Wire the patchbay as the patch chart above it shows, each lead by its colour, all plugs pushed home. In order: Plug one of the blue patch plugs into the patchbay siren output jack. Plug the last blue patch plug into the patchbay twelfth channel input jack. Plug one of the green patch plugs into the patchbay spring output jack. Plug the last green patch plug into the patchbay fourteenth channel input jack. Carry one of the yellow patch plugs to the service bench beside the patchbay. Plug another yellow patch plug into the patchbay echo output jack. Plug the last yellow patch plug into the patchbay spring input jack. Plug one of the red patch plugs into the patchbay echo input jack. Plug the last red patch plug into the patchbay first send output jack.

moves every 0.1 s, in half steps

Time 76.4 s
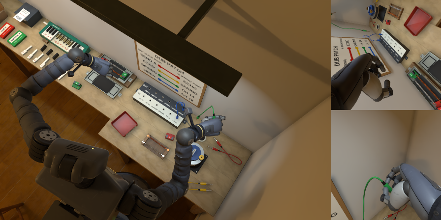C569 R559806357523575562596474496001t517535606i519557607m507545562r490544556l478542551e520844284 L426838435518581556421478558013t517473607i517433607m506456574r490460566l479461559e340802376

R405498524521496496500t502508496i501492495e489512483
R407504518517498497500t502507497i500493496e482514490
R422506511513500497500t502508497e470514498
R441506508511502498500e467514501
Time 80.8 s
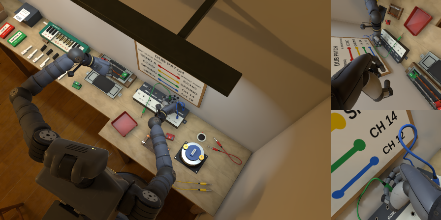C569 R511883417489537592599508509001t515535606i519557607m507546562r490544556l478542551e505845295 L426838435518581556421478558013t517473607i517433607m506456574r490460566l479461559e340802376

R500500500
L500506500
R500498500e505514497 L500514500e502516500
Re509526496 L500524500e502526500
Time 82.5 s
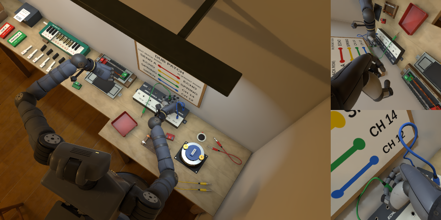C569 R511884418489537592599507509001t515535606i519557607m507545562r490544556l478542551e509857294 L426851435518581556421478558013t517473607i517433607m506456574r490460566l479461559e340814376

R501510504501500496500
R501510504501500494500
R500510502
R498510500
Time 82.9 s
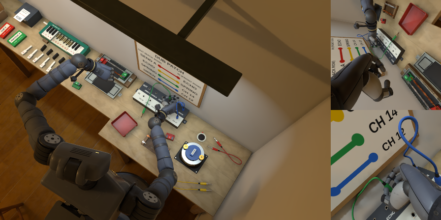C569 R511886418490537592599504509001t516535606i519557607m507545562r490544556l478542551e508857295 L426851435518581556421478558013t517473607i517433607m506456574r490460566l479461559e340814376

R495508503
R493506503
R501506494t501509496i501492496m500500501
R511506488t502511495i502491495
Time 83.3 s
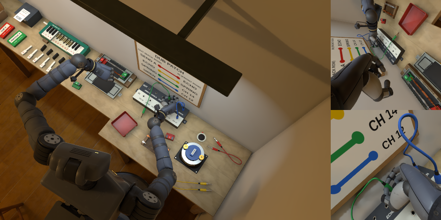C569 R511887418490537592599504509001t515535606i519557607m507545562r490544556l478542551e507857295 L426851435518581556421478558013t517473607i517433607m506456574r490460566l479461559e340814376

R508504500t502513494i502489494
R500502512t502508497i502493497
R495500503
R496500489t502507497
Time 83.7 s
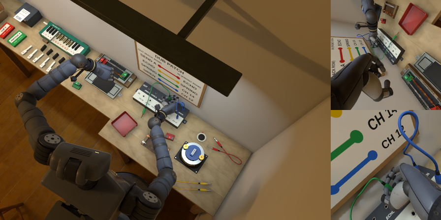C569 R511887418490537592599504509001t515535606i520557608m507546563r490544556l478542551e507857295 L426851435518581556421478558013t517473607i517433607m506456574r490460566l479461559e340814376

R505502495i500493496
R511500508
R499500506
R487502495
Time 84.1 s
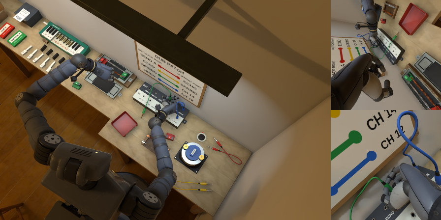C569 R511887419490537592599504509001t516535606i518557608m507546563r490544556l478542551e507857295 L426851435518581556421478558013t517473607i517433607m506456574r490460566l479461559e340814376

R497502493
R513500498
R505500505e507494507
R491502506
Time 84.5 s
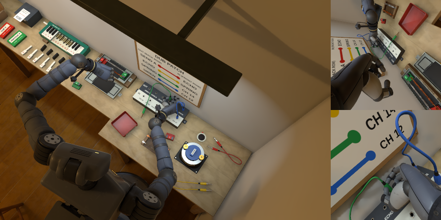C569 R511887418490537592599504509001t516535606i518557608m507546563r490544556l478542551e507857295 L426851435518581556421478558013t517473607i517433607m506456574r490460566l479461559e340814376

R491504502
R501506496
R505506495
Rt502509496i502492495
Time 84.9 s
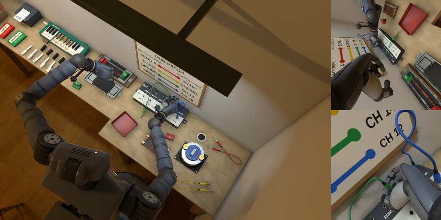C569 R511888418490537592599504509001t515535606i518557607m507546563r490544556l478542551e507857295 L426851435518581556421478558013t517473607i517433607m506456574r490460566l479461559e340814376

Rt501508497
Rt501507497i501493496
Rt501508496
Rt501510495i501491495
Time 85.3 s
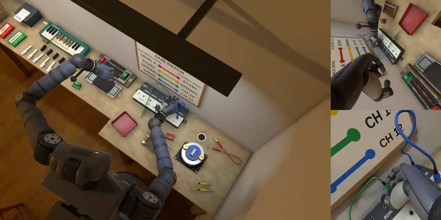C569 R511888418490537592599504509001t515535606i519557607m507546563r490544556l478542551e507857295 L426851435518581556421478558013t517473607i517433607m506456574r490460566l479461559e340814376

Rt502511494i502490494
Rt502513494i502488493
Rt503515492i503486491
R502504502498500500500t504522487i502480486l500499500
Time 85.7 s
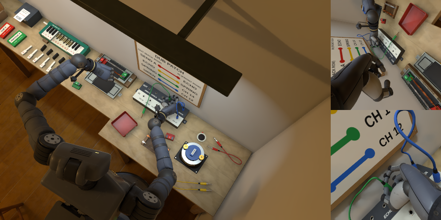C569 R511889418490537592599505509000t516536605i524556607m507546563r490544556l478542551e507857295 L426851435518581556421478558013t517473607i517433607m506456574r490460566l479461559e340814376

R504506503496500499500t503523486
R500508500490500500500i503479485
R498512498480500498500
R500516500472500496500
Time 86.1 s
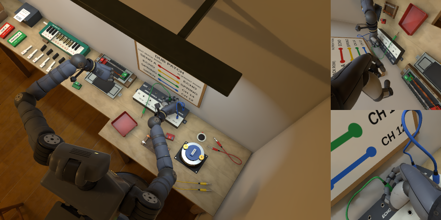C569 R511890418490546588600505509000t515537605i519557607m507546563r490544556l478541551e507857296 L426851435518581556421478557013t517473607i517433607m506456574r490460566l479461559e340814376

R502518500470500498500
R502516498476500499500
R503520496482500498500
R502526498
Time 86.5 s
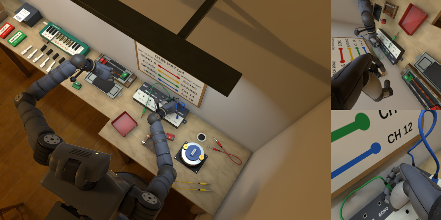C569 R511891418491558581600504509000t515537605i519557607m507546563r490544556l478541551e507855299 L426850435518581556421478557013t517473607i517433607m506456574r490460566l479461559e340814376

R502534498
R504538499t505522486
R504536499
R502526498
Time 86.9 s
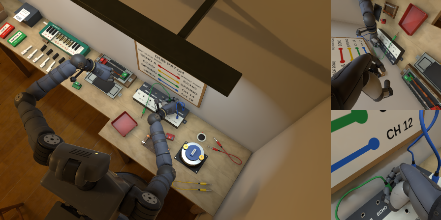C569 R511894418491558581600504509000t516537604i519557607m507546563r490544556l478541551e506855299 L426851435518581556421478558013t517473607i517433607m506456574r490460566l479461559e340814376

R502526498
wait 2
R502526498
R504532499
hold
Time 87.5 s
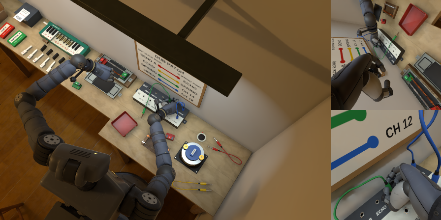C569 R511894418491558581600504509000t516537604i519557606m507546563r490544556l478541551e506855300 L426850434518581556421478557013t517473607i517433607m506456574r490460566l479461559e340814376

R502530498494502501500t504517491i503484491
R502520498t501506498i501494498
R502512498t500499500i500500501
R502506500t500498500i500502500e508498500
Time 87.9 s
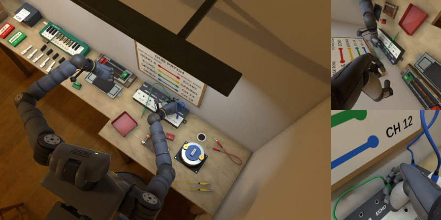C569 R511895417491560580600504508001t516536604i519558607m507546563r490544556l478541551e505855300 L426851435518581556421478558013t517473607i517433607m506456574r490460566l479461559e340815376

R502500500t499497501i499503500e508496502
R502496498t499496501i499503500
R504494493t500492502i499507501m500499505r500498503l501499504
R504490480t501493502m500498507r500499503l500499503
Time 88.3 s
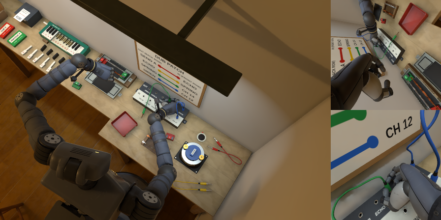C569 R511894417491560579600504508008t516530605i518562607m507545564r490543556l478541552e507855299 L426851435518581556421478558013t517473607i517433607m506456574r490460566l479461559e340814376

R502484470t501497501m500498507r500498506l501498506
R503472466i499501500m500500506r500499503l500500503
R505460466t501501500l500500503
R504460472m500500503r500500502l500500502
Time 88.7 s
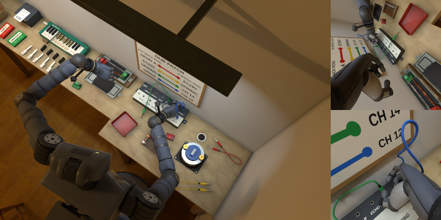C569 R512888410491560579600504508013t517527606i517566608m507544573r490541561l478540557e511857292 L426851435518581556421478558013t517473607i517433607m506456574r490460566l479461559e340814376

R502468478
R502480488r500500502
Rr500500503l501500501
Rr500500503
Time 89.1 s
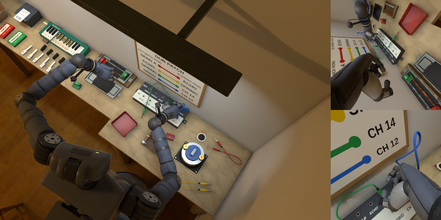C569 R512884407491560579600505508012t517527606i517566608m507543574r490541564l478539559e512858290 L426851435518581556421478558013t517473607i517433607m506456574r490460566l479461559e340814376

Rr500499503
Rr499499503
hold
R497490487e510500492 L503502496496496501500
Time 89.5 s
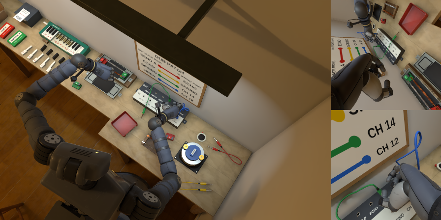C569 R512884407491560579600505508012t517527606i517566608m507543574r490540568l479540559e512858290 L426851435518581555421478557013t517473607i517433607m506456574r490460566l479461559e340814376

R493478472e516502481 L507504495490488500500
R494466458500500502500 L512508492485480501500
R498458451499500504500r501500499 L517510489482476500500
R504456450496500507500r501500498 L519510486478472500500
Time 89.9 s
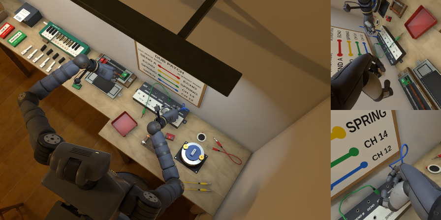C569 R511876398490560579600507507012t517527606i517566608m507543574r490540568l479540559e516859284 L428853433510588547413484547013t517473607i517433607m506456574r490460566l479461559e342816377

R513462456492502511500 L519512488477470502500
R520468463491504513500 L519514488477470502500
R523472466491504514500 L519514488477470502500
R525474466491502516500e527490485 L518512489477468502500
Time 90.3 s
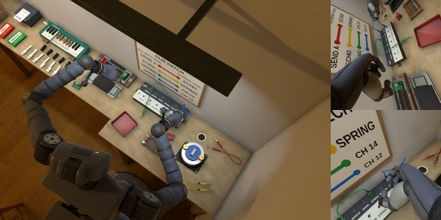C569 R515870390486564575598517504012t517527606i517566608m507543574r490540566l479540559e520859279 L432856430500595532405490529013t517473607i517433607m506456574r490460566l479461559e346818379

R524474464491502516500 L518512489479468502500
R524478464491504516500 L517512487479468502500
R522480464492504517500 L517514487479468502500
R522484464492502517500 L517514489479468504500
